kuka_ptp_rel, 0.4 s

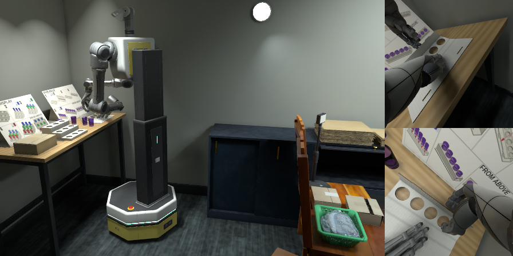R joints 44 9 -43 63 35 -82 14, 650 -55 75, -42 -23 -87, 76 44 -48, 47, tips 14 20 133, 25 83 135, 7 83 135, -11 44 71. L joints 11 3 -64 82 -23 -66 73, 456 -86 -17, 0 -7 -100, -100 6 0, 41, tips 31 -106 99, 29 -156 103, 4 -171 102, -19 -160 101. Torso joints 881. Base. Camera -1585 1520 665, 56 -78 -28, -81 -59 1

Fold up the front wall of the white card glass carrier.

R: PTP_REL {A1 0.94, A2 -0.77, A3 0.24, A4 -1.41, A5 0.77, A6 -3.95, A7 1.76}
R: GRIP(53.3)
L: PTP_REL {A1 -0.17, A2 0.11, A3 -0.08, A4 0.16, A5 -0.42, A6 0.07, A7 0.16}
L: GRIP(26.5)
L: SET_index({index_x 0.0, index_y 1.2, index_z 0.9})
L: SET_middle({middle_x 0.0, middle_y 4.3, middle_z 5.0})
L: SET_ring({ring_x -1.1, ring_y 2.2, ring_z 2.4})
